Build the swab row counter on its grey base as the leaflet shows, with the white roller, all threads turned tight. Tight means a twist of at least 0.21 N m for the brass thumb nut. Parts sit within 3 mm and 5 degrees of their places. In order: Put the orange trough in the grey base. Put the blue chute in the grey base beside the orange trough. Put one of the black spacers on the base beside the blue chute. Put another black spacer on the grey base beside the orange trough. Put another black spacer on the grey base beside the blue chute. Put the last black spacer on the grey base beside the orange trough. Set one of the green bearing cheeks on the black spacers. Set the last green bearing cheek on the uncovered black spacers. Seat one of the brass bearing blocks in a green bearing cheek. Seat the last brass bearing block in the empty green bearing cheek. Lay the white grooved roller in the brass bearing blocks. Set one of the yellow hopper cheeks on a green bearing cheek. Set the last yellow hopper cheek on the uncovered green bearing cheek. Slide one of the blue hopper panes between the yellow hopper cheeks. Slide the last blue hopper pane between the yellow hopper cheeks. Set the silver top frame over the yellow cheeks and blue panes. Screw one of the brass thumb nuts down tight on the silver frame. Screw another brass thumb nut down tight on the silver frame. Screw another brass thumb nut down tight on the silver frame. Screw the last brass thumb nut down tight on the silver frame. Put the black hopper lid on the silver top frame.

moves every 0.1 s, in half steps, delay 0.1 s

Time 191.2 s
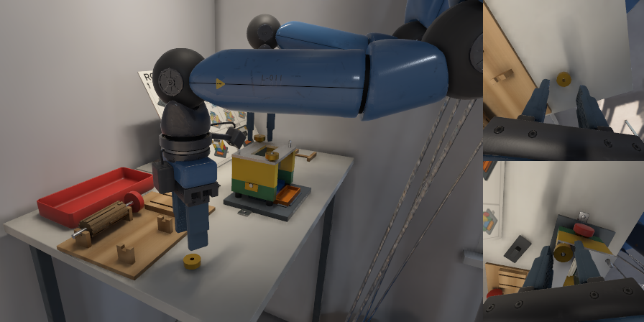C520 R513552431500600500596500529035e592498429 L483569353500600500551500414043e559500334

R500500500500392500500
R500500500500398500483
R502500499500438500500
R502498499501480502500
R500498500
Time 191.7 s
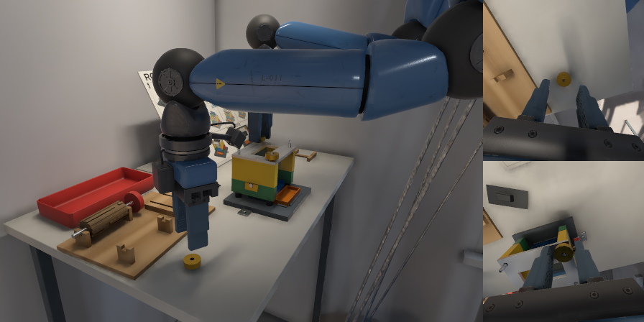C520 R513552431500600500555500584035e593498429 L482569353500600500551500414043e559500334

R501500502500500500500
hold
R500500500500508500500
R500500500500546500500
R500500500499588498490
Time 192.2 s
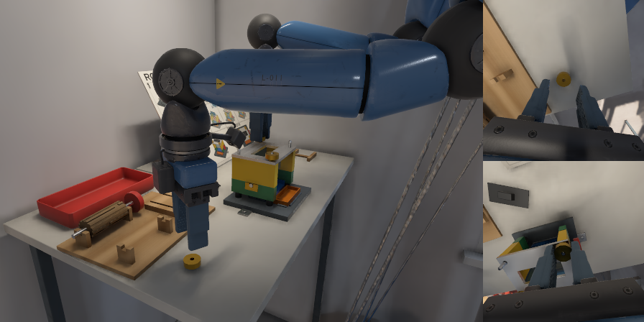C520 R513552431500600500567500574025e593498429 L483569353500600500551500414043e559500334

R500500500498606501500
R500500500498610501500
R500500500498610501500
R501500502498610501500
R501500502498610501500
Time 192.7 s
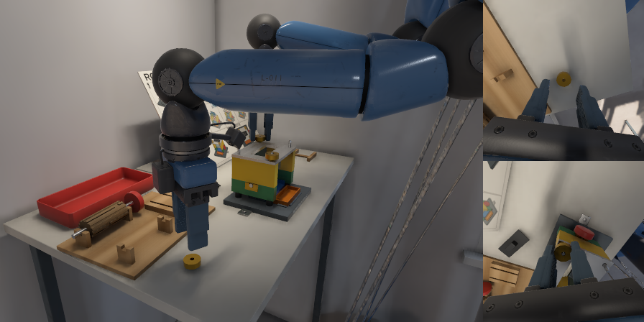C520 R513552431500600500599500490025e593498429 L482569353500600500551500414043e559500334

R501500502500610500500
R503500501500610500500
R503500501500610500500
R503500501500610500500
R503500501498608501500
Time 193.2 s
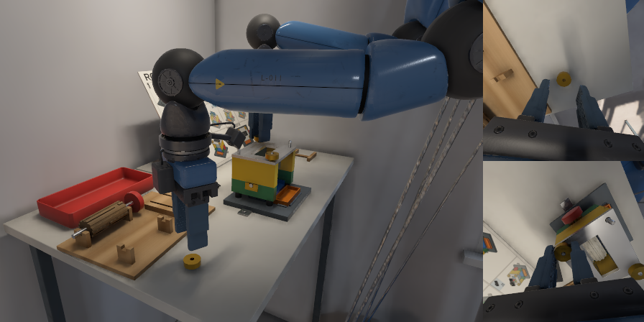C520 R513552431500600500530500405025e593498429 L482569353501600500551500414043e559500334

R503500501498610501500
R502500499500610500500
R502500499500610500500
R502500499498608501500
R502500499498608501500
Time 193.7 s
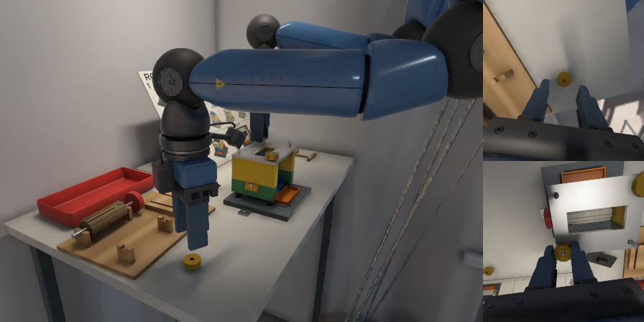C520 R513552431500600501440500420025e593498429 L482569353500600500551500414043e559500334

R502500499498610501500
R502500499498610501500
R502500499498610501500
R502500499498610501500
R501500497498610501500
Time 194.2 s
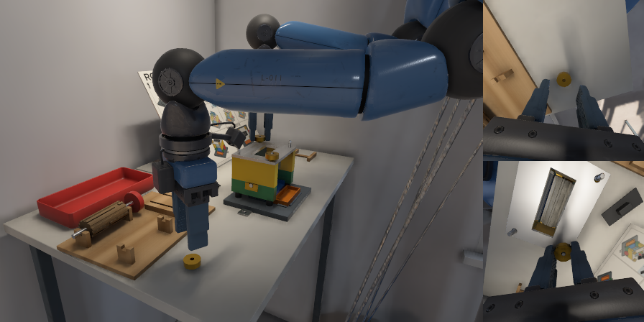C520 R513552431500600500403500523025e592498429 L482569353500600500551500414043e559500334

R501500497498610501500
R501500497498610501500
R501500497499610503500
R499500498499602503510
R500500500500564500500
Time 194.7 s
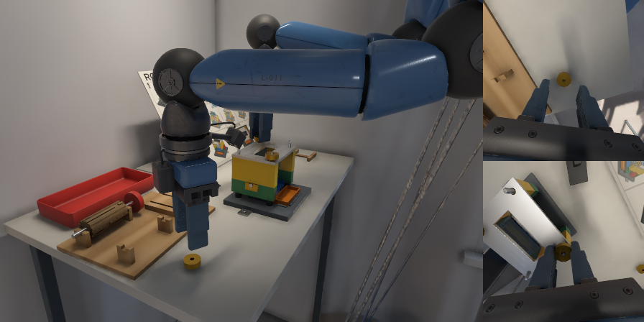C520 R513552431500600500470500596025e593498429 L482569353500600500551500414043e559500334

R500500500500522500500
hold
hold
hold
hold
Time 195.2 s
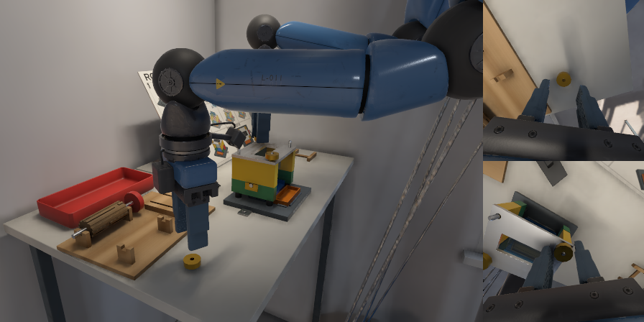C520 R513552431500600500480500598035e593498429 L482569353500600500551500414043e559500334

hold
R500500500500454500500
R500500500500406500500
R500500500500390500500
R500500500500390500500
R500500500500388500500
